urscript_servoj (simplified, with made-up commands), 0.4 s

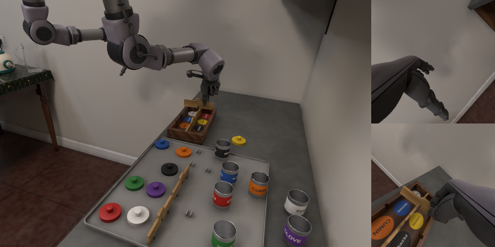R joints 8 -3 80 22 -59 -45, 497 -180 103, 0 0 -100, 79 61 0, 0, tips 15 39 124, 21 54 125, 5 53 126, -12 42 56, -28 40 51. L joints -5 12 95 152 55 -158, 454 349 131, 1 46 -89, -96 -25 -14, 96, tips 15 12 123, 26 -105 124, 5 -106 125, -16 -106 122, -40 -102 103. Torso joints 702. Base. Camera -246 -785 503, 64 61 -47, 71 -70 5
right: servoj([0.1382, -0.0561, 1.3896, 0.3811, -1.0353, -0.7804])
right: rq_move(255)
right: set_thumb([0.015, 0.039, 0.124])
right: set_index([0.021, 0.054, 0.125])
right: set_middle([0.005, 0.053, 0.126])
right: set_ring([-0.012, 0.042, 0.056])
right: set_little([-0.028, 0.040, 0.051])
left: servoj([-0.0892, 0.2072, 1.6617, 2.6479, 0.9608, -2.7586])
left: rq_move(0)
left: set_thumb([0.015, 0.012, 0.123])
left: set_index([0.026, -0.105, 0.124])
left: set_middle([0.005, -0.106, 0.125])
left: set_ring([-0.016, -0.106, 0.122])
left: set_little([-0.040, -0.102, 0.103])
set_torso([0.702])
set_base([0.000, 0.000, 0.0000])

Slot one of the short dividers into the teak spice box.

right: servoj([0.1685, -0.1033, 1.3230, 0.2734, -0.9544, -0.6575])
right: rq_move(254)
right: set_thumb([0.021, 0.077, 0.102])
right: set_index([0.019, 0.033, 0.114])
right: set_middle([0.005, 0.032, 0.112])
right: set_little([-0.027, 0.040, 0.051])
left: servoj([-0.0892, 0.2076, 1.6617, 2.6494, 0.9610, -2.7589])
set_base([0.000, 0.000, 0.0001])
